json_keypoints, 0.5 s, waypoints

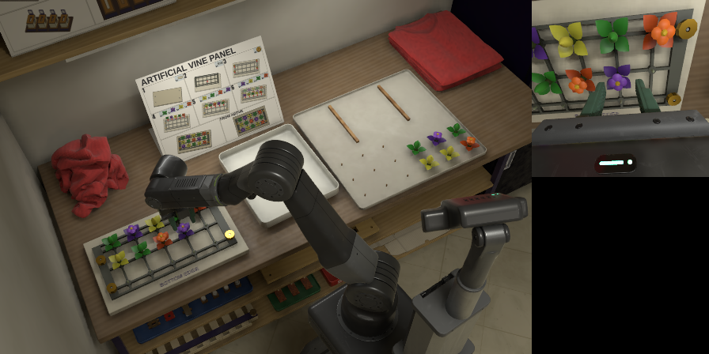R 526 298 98, 0 0 -100, -11 -99 0, 44. Base. Camera -438 561 1520, 53 -30 -79, -55 -84 -5
{"arm": {"points": [525.5, 297.9, 217.8, 529.1, 329.9, 97.9, 522.2, 266.4, 97.7]}, "base": [0.0, 0.0, 0.000]}

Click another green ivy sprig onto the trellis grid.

{"arm": {"points": [509.2, 201.6, 246.4, 512.7, 233.6, 126.5, 505.7, 170.0, 126.4]}}
